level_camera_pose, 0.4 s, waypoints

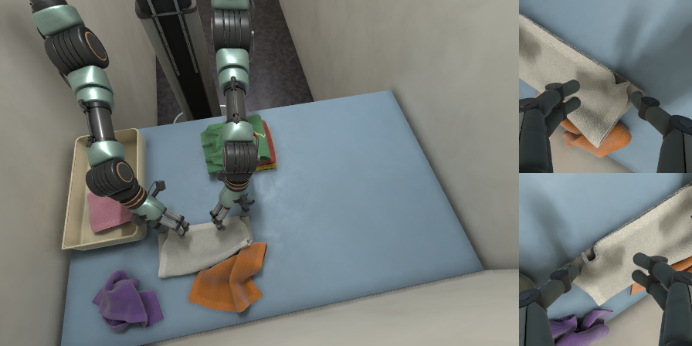R -252 708 132, 33 89 -32, 91 -39 -16, 65, tips 0 -41 146, 12 41 147, -12 40 146. L -79 708 167, -15 92 -37, 79 33 51, 61, tips 0 39 146, 12 -38 147, -12 -38 147. Base. Camera 760, 0 92 40, 100 0 0
R437677283533589468591461484065t500500500i500500500m500500500 L480677292485592463579533551061t500500500i500500500m500500500 B500500500

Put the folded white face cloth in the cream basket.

R437667285533589468591461484065 L480667294485592464579533552061t500501500m500499500
